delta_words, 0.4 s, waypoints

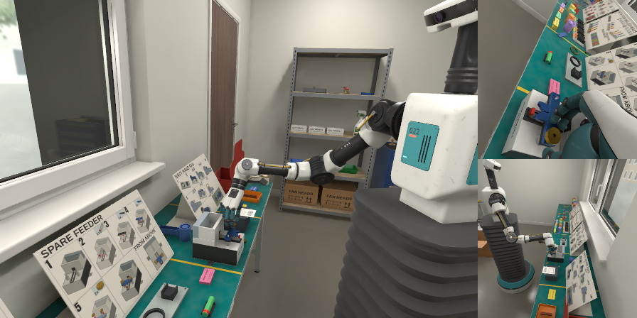R 2 546 965, 0 100 1, -45 1 -90, 35, tips 15 22 124, 24 72 125, 7 72 125, -10 40 66, -22 40 60. Base. Camera 1424, 1 27 96, 100 -4 0

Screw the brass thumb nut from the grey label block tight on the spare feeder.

R left 3 down 5 near 1 ccw 37 tipright 1 open 1t499499500m500500500r500500500l500500500 B500500500
